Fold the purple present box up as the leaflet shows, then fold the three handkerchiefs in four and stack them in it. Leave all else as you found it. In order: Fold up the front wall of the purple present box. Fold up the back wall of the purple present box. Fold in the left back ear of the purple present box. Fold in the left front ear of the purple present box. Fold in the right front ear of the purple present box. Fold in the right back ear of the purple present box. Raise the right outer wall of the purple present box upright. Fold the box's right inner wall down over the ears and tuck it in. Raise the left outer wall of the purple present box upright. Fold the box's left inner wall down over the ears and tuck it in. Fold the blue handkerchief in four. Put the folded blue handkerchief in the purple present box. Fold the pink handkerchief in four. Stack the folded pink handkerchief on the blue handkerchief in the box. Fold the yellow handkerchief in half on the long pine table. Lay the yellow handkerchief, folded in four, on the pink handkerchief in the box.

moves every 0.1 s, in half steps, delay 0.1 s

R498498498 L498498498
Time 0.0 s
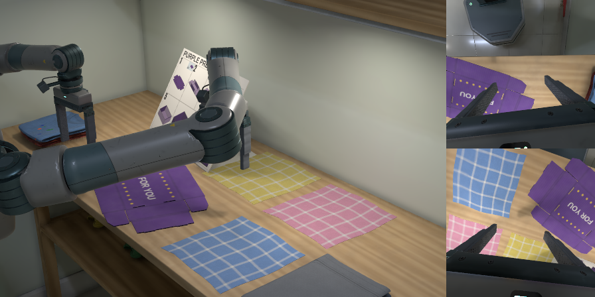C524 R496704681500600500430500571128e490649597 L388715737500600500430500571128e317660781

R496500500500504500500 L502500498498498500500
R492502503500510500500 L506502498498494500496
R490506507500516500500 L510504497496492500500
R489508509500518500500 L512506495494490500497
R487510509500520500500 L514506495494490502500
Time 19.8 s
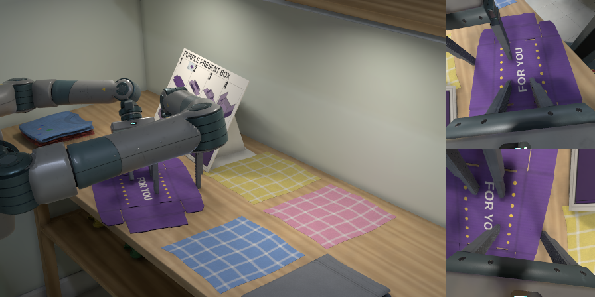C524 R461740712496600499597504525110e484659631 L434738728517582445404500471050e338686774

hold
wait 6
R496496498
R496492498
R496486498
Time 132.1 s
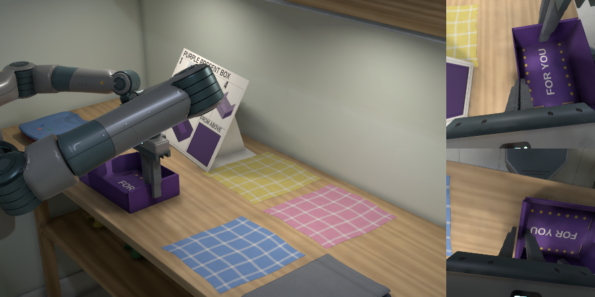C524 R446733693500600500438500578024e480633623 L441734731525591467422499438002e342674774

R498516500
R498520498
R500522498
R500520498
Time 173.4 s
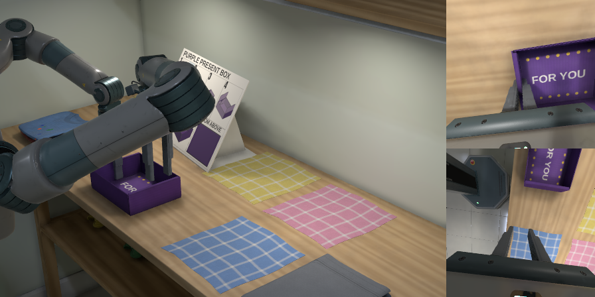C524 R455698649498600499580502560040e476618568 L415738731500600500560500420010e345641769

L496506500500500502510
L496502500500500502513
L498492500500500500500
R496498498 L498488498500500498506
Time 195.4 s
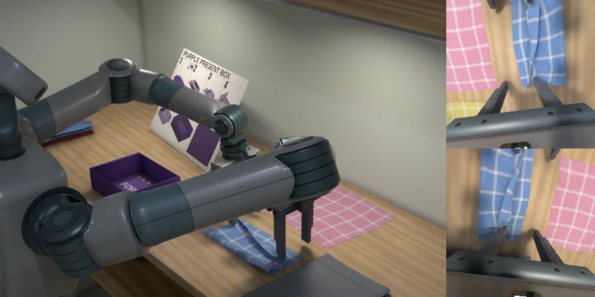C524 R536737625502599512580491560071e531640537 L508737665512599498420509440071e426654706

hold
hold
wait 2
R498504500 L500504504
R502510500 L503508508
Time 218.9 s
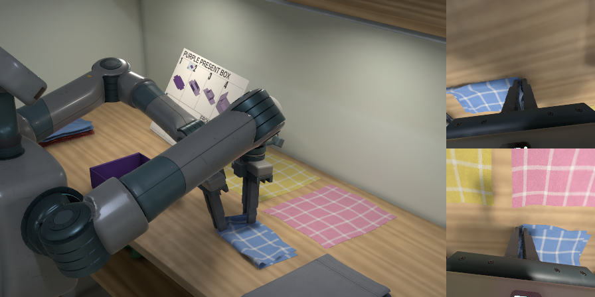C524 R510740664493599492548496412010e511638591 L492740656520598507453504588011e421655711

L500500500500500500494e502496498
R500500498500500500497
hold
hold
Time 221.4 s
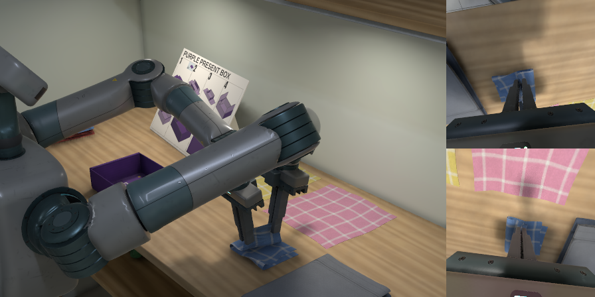C524 R525732636484599497559507420002e525633560 L508732625513597519441492581009e447647678

R505530484e519542485 L507530483500498500500
R503528490500498500500e517544489 L503530488
R502520494 L501522492
hold
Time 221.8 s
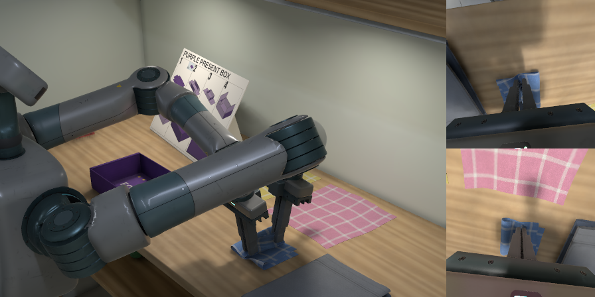C524 R526736634483598497560508420002e527638557 L510736622512597519440491580009e450650674

hold
R498504498500500500500
hold
hold
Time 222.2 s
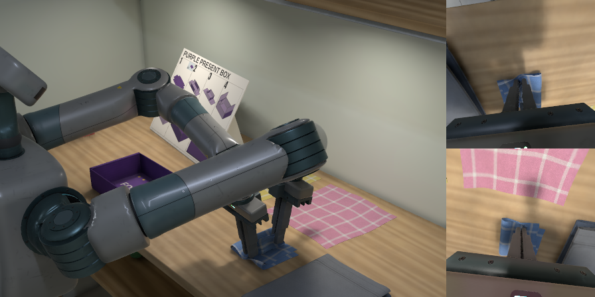C524 R526737633483598497560508420002e528640556 L510738621512597519440492580009e451651673

hold
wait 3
R502502494496500498510 L500500498498500498510
R505500490492500497500 L502498494494498496500
R509500485489500493500 L505498490492498495500
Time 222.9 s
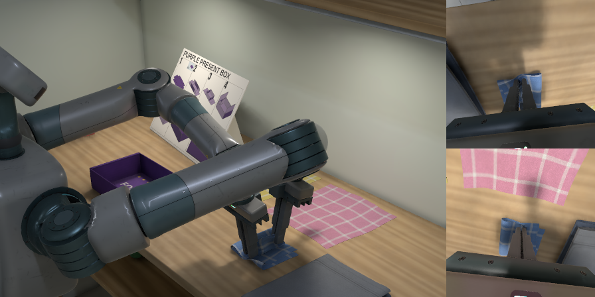C524 R526737633483598497560509420002e528640556 L510738621512597519440492580012e451652673

R509496485489500493516 L509496485490498495513
R511494483489500491500 L509496483489500493500
R511494481489500493516 L511496481489500493514
R513494481489500493500 L509496483489500493500
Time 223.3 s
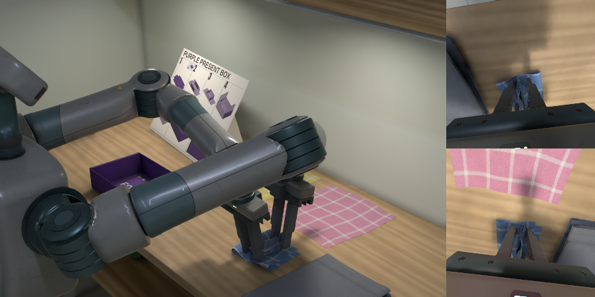C524 R528738631486599492560502420028e527639558 L511738619515598515439497580032e450653675

R511496481491500493514e499502508 L509496485491500493512
R507496487494500494500e500508506 L505496490494500494500e498502506
Le498502504
R500498496498500498500 L500496498498500498500
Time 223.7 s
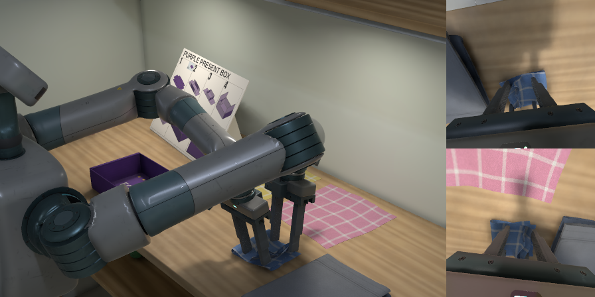C524 R530737628489599487560496420058e527638558 L513737617518598510439503580058e450654676

R498498498
hold
hold
hold
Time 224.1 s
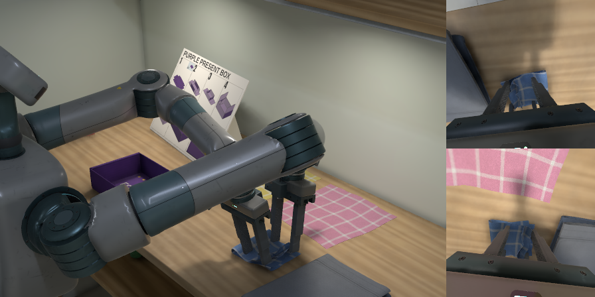C524 R530737628490599486560495420058e527638558 L513737617519598509440505580058e450653676

hold
R496498502
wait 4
R505492492 L507490489
R513486481500500500497 L516484477500500500497
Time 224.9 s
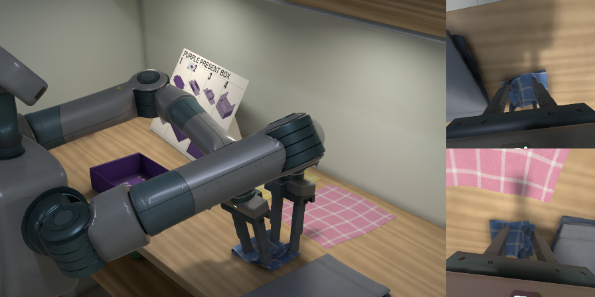C524 R530737628490599486560495420058e527638559 L513737617519598509440505580058e450653676

R522482472 L526480468
R526484468500500500495 L528484464500500500492
R526492468 L526492468
R522498470500500500496 L522498470500500498496
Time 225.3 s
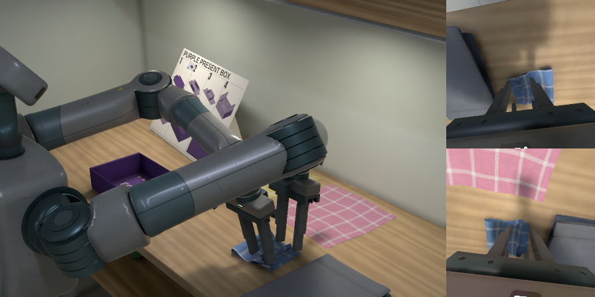C524 R533735624490599486560495420050e527638555 L517735613519598509439504579050e452653672

R518506475 L518506475
R514510477 L514510477
R511514481 L511514483
R507514485e509526491 L507514487
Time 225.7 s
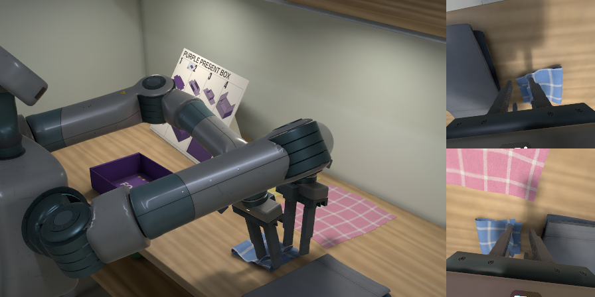C524 R537736620490599487560495420046e529638551 L521736608519598509439505579046e454654667

R503512492e510530493 L503512492
R500506496500500498497e510530495
R498494500500500498497 L500496500
R496482502 L496482502
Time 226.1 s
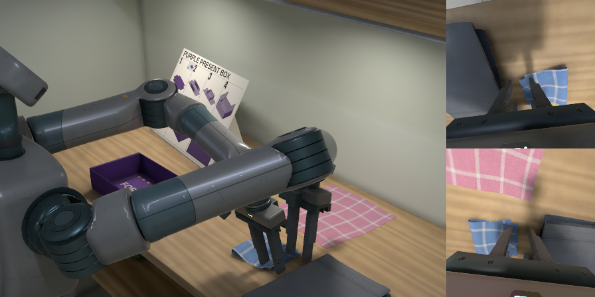C524 R538738618490599486560495420043e530642549 L522738606519598509440505579046e455656665

R494460504 L494460504
R494444506 L492442507
R492434507 L493434509
R491438509 L491438509
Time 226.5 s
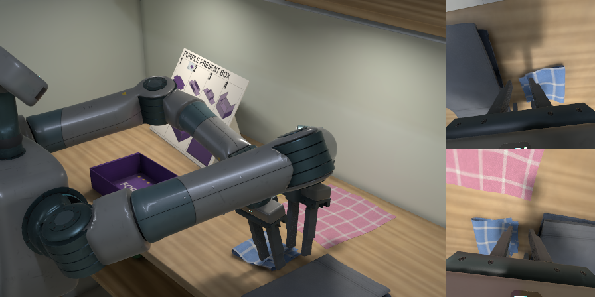C524 R538734619491599486560495420043e530640548 L522734607520598509439505579046e455653665

R490456507 L492456507
R494474504
hold
hold
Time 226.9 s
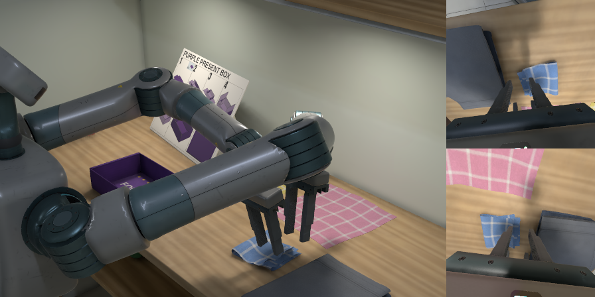C524 R537726620491599486560495420043e529637548 L521726608520598509439505579046e453649666

hold
hold
R502498502500492500500 L494498502
R506498502502484500500 L492498507
R510496501504476502500 L491496511
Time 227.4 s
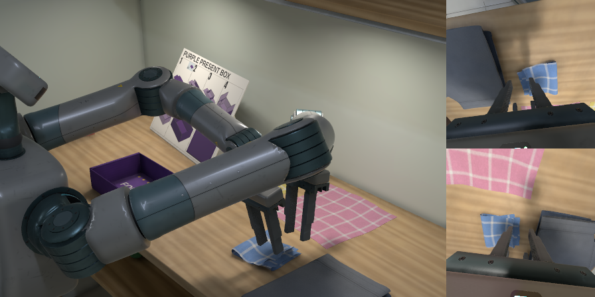C524 R537726620491599486561495421043e528636548 L521725608520598509440505579046e453648667

R514496501506474502500 L489496515
R516494503506472502500 L489496515
R518494503506470500500 L487496517
R520494505506468500500 L485496519500500502500
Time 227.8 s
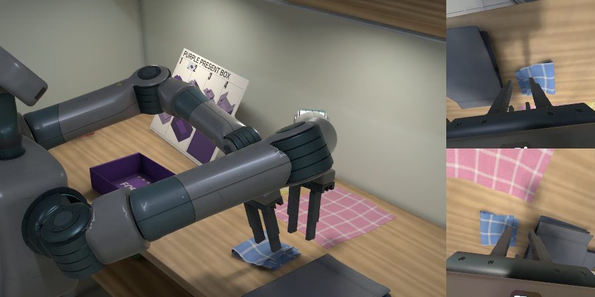C524 R540725620492599488572497431043e529638547 L519725610520598509439505579046e452648669

R524494504506466500503 L484496523498500502500
R526494506506462502500 L484496525
R529494508506460502500 L484498529496498504500
R529492512508458501500 L482500531
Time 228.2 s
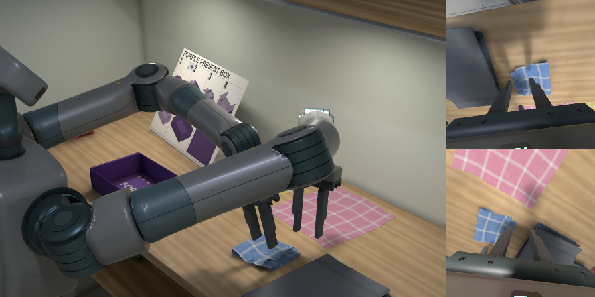C524 R544725621493599490584500446046e530639547 L517725614519598508439505579046e450648672

R531492512508456499500e503512508 L482504533496496504503
R531490514508454499500e501508510 L482506535496496504500
R529490516508452499500 L484508535496496506500
R527492518510450501500 L485510539496496506500
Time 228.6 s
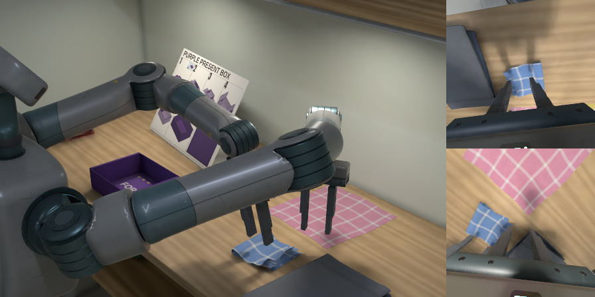C524 R549724623495600493595502468046e530641547 L515726619516598507438505578049e448649677

R523492520510448501500 L487512539494498506500
R521494521510448501500 L489514539494498506500
R519492521508450501503 L490516537494496506500
R515492519508452501500 L490516533494496506500
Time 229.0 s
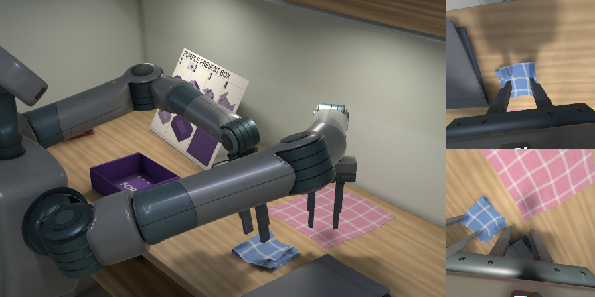C524 R553723626495600497600504495046e531643548 L514728625513599504437505577049e446651682

R513494517508454501500 L492516531494496506503e491516519
R511494515510454501500 L492514529494496504500
R509494513508456499500 L494512524496496504500
R509494511508458499500 L493510522496496504500
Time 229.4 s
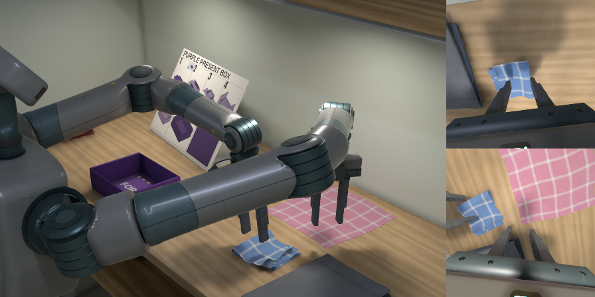C524 R556722629495600500598505521049e531645549 L513731630509600501435505576052e444653685

R505496512508462499500 L495510518496496506500
R503498508506464502500 L495508516496496506500
R500498504506468502500 L497508514496498504500
R500496500506470502500 L497504508496498504500
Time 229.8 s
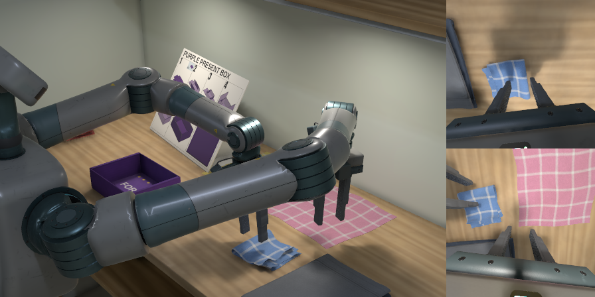C524 R557722630495600503592504540049e531647549 L512732633506600500433505574052e443655687

R498496500506472500500 L496500504496498504500
R498498498506472500500
R496498500504474500500 L498498500496498502500
hold
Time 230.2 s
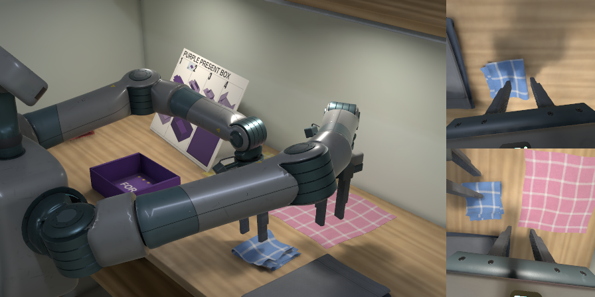C524 R558722630493600505583503556049e532648547 L512733634504600498432504573052e443656688

hold
R498498500
hold
hold
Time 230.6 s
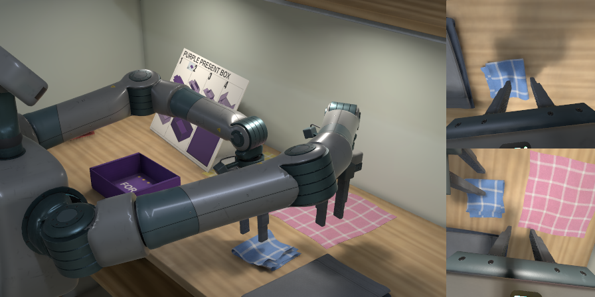C524 R557722630493600505580503560049e532649547 L512733634503600496432505573052e443657688

hold
L498508496
L497518492
L497528492
L498530494
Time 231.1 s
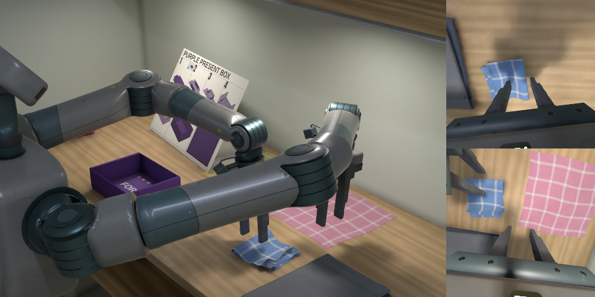C524 R558722630493600505580503560049e532649547 L512734633503600496432505573052e443657688

L498526498
L498520498
L500512498
L502506496500500500493
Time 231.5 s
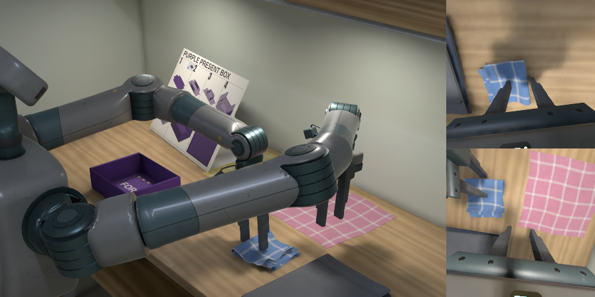C524 R558722630493600505580503560049e532649547 L512739633503600496432505573052e444660687

L504502494
L505500492500500500492
L505498492
L505498492500500500492
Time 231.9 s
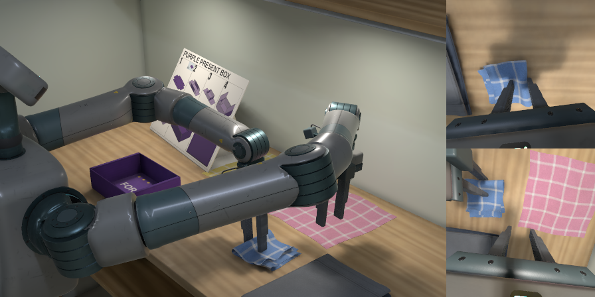C524 R558722630493600505580503560049e532649547 L513740632503600496432505573037e445661686

L505498492
L505498492500500500492
L505498492
L505498492500500498493
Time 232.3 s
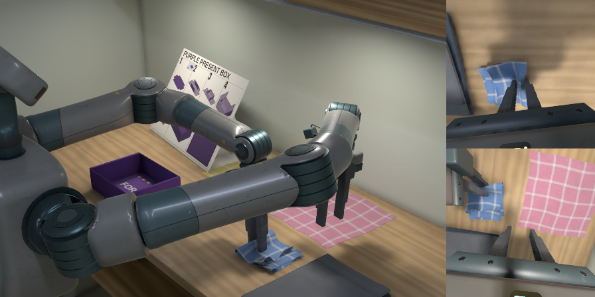C524 R558722630493600505580503560049e532649547 L514740630503600496432505573021e446661685

L505498492
L505498492
L504498494
hold
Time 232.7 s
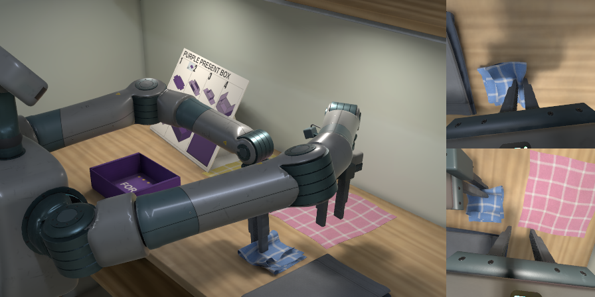C524 R558722630493600505580503560049e532649547 L516740629504600496432505573015e447661683

hold
L498498500500500500493
L498498500500500500493
L498498500500500500494
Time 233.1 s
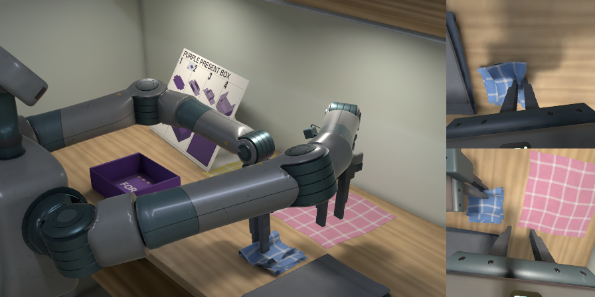C524 R558722630493600505580503560049e532649547 L516740628504600496432505573013e447661683

L498500500500500500494
L498500500500500500494
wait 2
L500484498
L502466496
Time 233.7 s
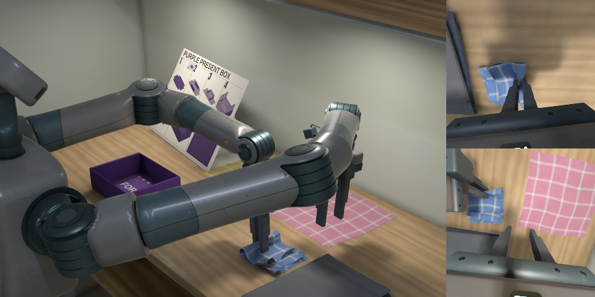C524 R558722630493600505580503560049e532649547 L516740628504600496432505573011e447661683

L502448494
L500440496
L496430500
L490426507502500502500
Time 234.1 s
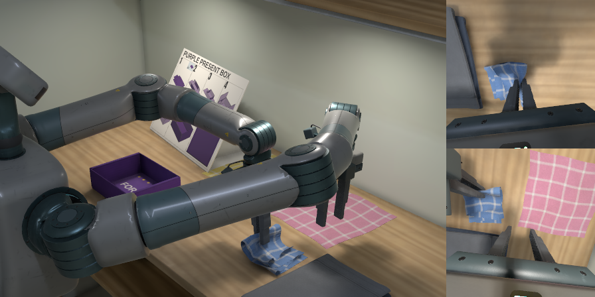C524 R558722630493600505580503560049e532649547 L517732628504600496432505573009e447658682

L485422511
L477420518502500504500
L464422530502502504500
L449422544504502504500
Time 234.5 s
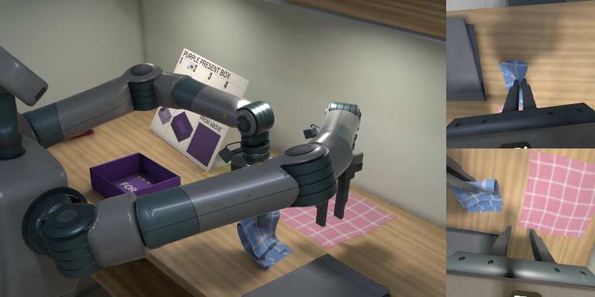C524 R558722630493600505580503560049e532649547 L515721629502600498432503573009e445651682

L434426559e449450552
L419432570504502504500
L409442578502504504500
L401450583502504504500
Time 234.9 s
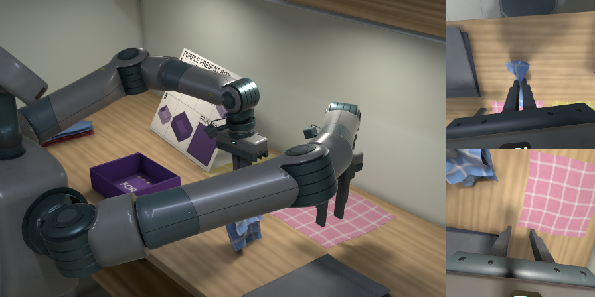C524 R558722630493600505580503560049e532649547 L505709639501600500432501574009e438643690

L398456587502506502500
L394462589
L390466592500506502500e395488583
L388472594e389492580
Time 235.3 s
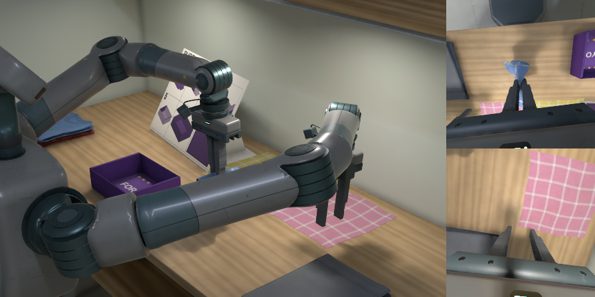C524 R558722630493600505580503560049e532649547 L489703652501600501435500576009e424638703

L390478596500506502500e385498576
L392486593e386506570
L398490591500504502500e388512564
L402496589500504502500e392518557
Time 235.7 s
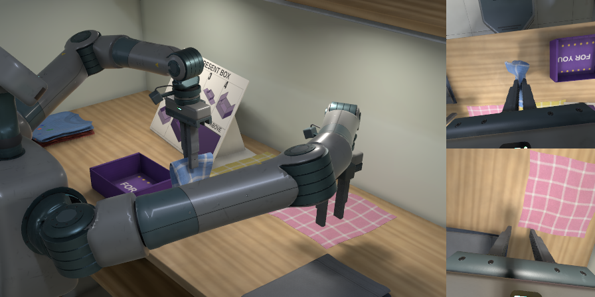C524 R558722630493600505580503560049e532649547 L472699667501600500437500577009e406637716

L409498584e395520549
L415498578e399520543
L423498571500502502500e408518534
L428498567
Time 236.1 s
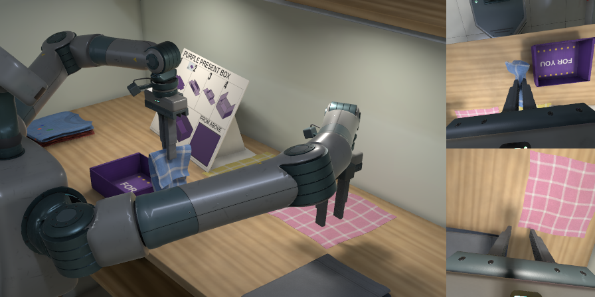C524 R557722631493600505580503560049e532649547 L458699681500600500438500578009e388640724

L434498561500502500500
R498498498 L440498556500502500500
L445498552
L451498547500502502500
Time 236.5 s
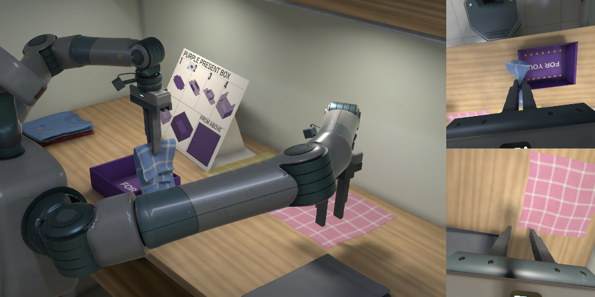C524 R557722631493600505580503560049e532649547 L448699691500600500439500579009e374643729

L455500543
L459500539
L470498526502502500500
L481498513
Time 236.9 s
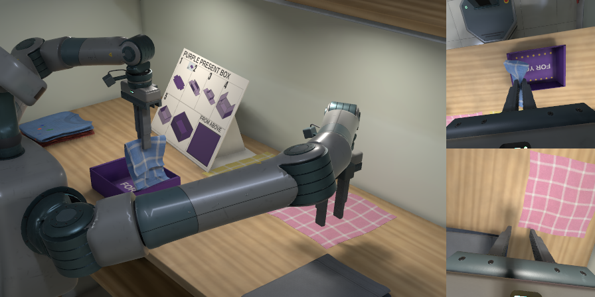C524 R557722631493600505580503560049e532649547 L441699698500600500439500580009e365645731

hold
hold
hold
hold
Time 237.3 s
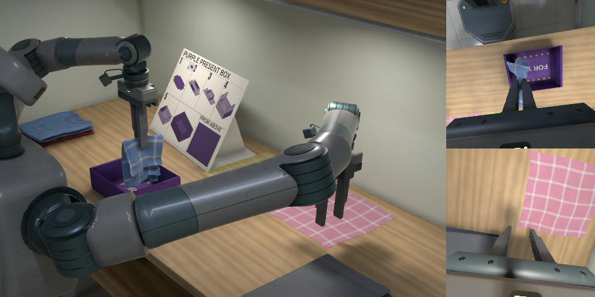C524 R557722630493600505580503560049e532649547 L440699699500600500440500580009e362646731

hold
L500498498
hold
hold
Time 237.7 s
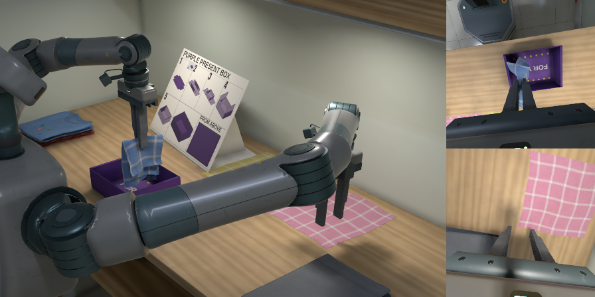C524 R557722631493600505580503560049e532649547 L440699699500600500440500580009e362646731

L500498498
hold
hold
hold
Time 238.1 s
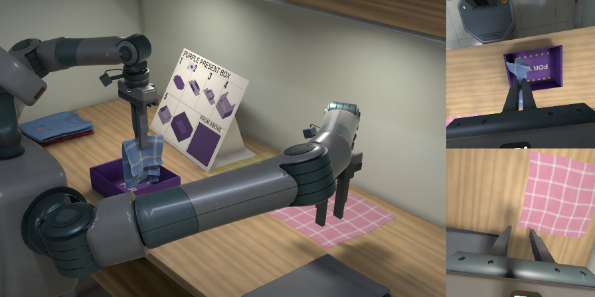C524 R557722631493600505580503560049e532649547 L440699699500600500440500580009e362646731

hold
hold
hold
hold
